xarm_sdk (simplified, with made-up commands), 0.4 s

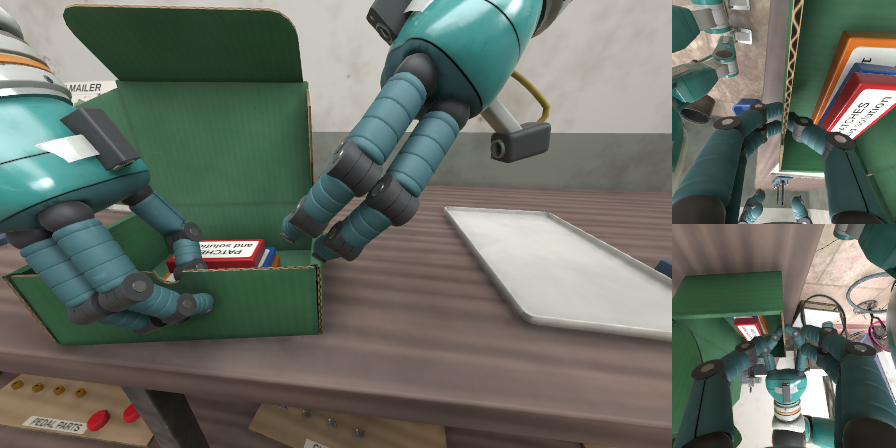R 344 12 124, -4 63 -78, -100 -6 0, 37, tips 0 -28 146, 12 27 147, -12 26 147. L 339 120 51, 2 -41 -91, 100 6 0, 0, tips 0 7 144, 12 -7 146, -12 -8 146. Base. Head 0 25. Camera 198 0 183, 91 0 -42, 0 -100 0
right.set_servo_cartesian([343.6, 12.0, 123.6, 179.8, 39.0, -86.8])
right.set_gripper_position(252)
right.move_thumb(0.0, -28.0, 145.7)
right.move_index(11.5, 26.6, 147.0)
right.move_middle(-11.5, 26.5, 147.0)
left.set_servo_cartesian([339.5, 120.2, 51.0, -179.9, 24.5, 93.4])
left.set_gripper_position(0)
left.move_thumb(0.0, 6.7, 144.1)
left.move_index(11.5, -7.5, 145.7)
left.move_middle(-11.5, -7.5, 145.8)
base.move(0.0, 0.0, 0.0)
head.move(0.0, 25.1)

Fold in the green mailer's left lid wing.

right.set_servo_cartesian([344.3, 20.9, 121.4, 179.6, 37.0, -86.9])
right.set_gripper_position(250)
right.move_thumb(0.0, -28.2, 145.1)
right.move_index(11.5, 26.7, 147.3)
right.move_middle(-11.5, 26.3, 147.1)
left.set_servo_cartesian([340.3, 124.6, 59.5, -179.7, 24.1, 93.6])
left.set_gripper_position(39)
left.move_thumb(0.0, 11.5, 144.5)
left.move_index(11.5, -12.6, 146.1)
left.move_middle(-11.5, -12.7, 146.3)
base.move(-0.1, 0.1, 0.0)
